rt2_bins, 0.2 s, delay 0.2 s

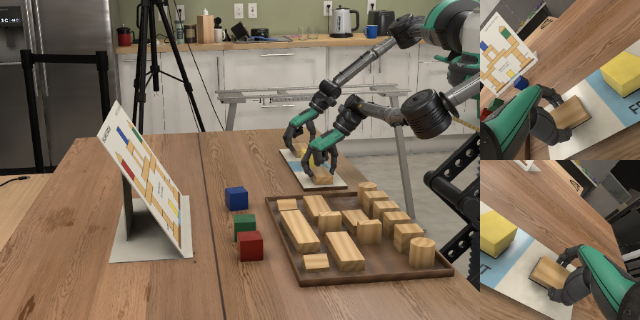R 453 -464 37, 0 1 -100, 100 -1 0, 50, tips 16 14 124, 24 79 125, 7 79 125, -10 43 56, -22 42 51. L 454 -166 38, 0 0 -100, -100 1 0, 50, tips 15 -14 125, 24 -79 126, 6 -79 126, -10 -43 56, -22 -42 51. Base. Camera 872 1543 580, -10 -96 -28, -99 11 -2

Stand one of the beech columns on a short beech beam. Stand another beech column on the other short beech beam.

0 128 130 137 128 128 128 105 128 127 128 128 128 128 128 128 128 128 128 129 128 128 129 128 130 140 128 128 128 105 128 128 128 128 128 128 128 128 128 128 128 128 128 128 128 128 128 128
